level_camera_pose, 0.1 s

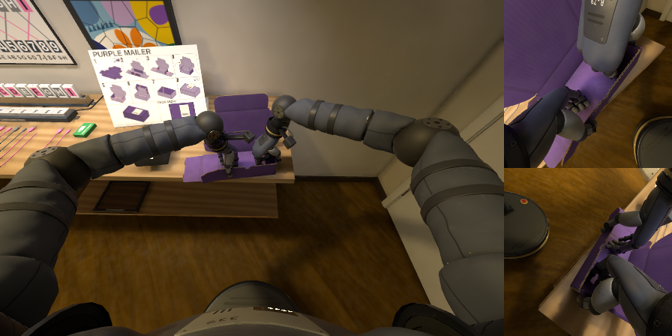R 68 529 432, 37 93 4, -92 37 -12, 20, tips 15 22 124, 15 71 125, 6 44 75, -10 40 66, -21 39 60. L -75 531 395, -2 92 -40, -22 -39 -89, 34, tips 18 -35 123, 21 -85 125, 4 -83 125, -13 -85 122, -28 -87 109. Base. Head 0 52. Camera 1362, 0 79 62, 100 0 0
R517632358537593504408537488020t500500500i500500500m500500500r500500500l500500500 L481633349498592460478461411034t500500500i500500500m500500500r500500500l500500500 B500500500 E500500

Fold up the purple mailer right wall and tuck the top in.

R517633359536593504408537487019t500502500i501500500m500501500 L481637347497590456478456413042t500498500i504484499m500497501l500501500 E499500
